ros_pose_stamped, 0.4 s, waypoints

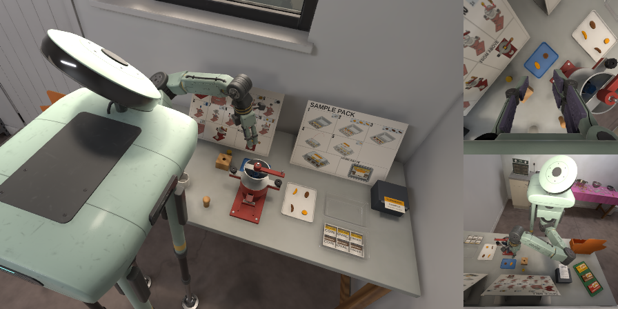R 520 -268 203, 9 -24 -97, -74 -66 9, 45. Base. Camera -297 -394 1004, 65 15 -74, 30 -95 7
pose: {position: {x: 0.5204, y: -0.2682, z: 0.2026}, orientation: {x: 0.907, y: -0.402, z: 0.089, w: 0.091}}
gripper: {position: 0.0452}
base: {forward: 0.0000, left: 0.0000, turn_left: 0.000}

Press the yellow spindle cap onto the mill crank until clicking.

pose: {position: {x: 0.5606, y: -0.2120, z: 0.1363}, orientation: {x: 0.976, y: -0.209, z: 0.038, w: 0.038}}
base: {forward: -0.0001, left: -0.0001, turn_left: 0.000}
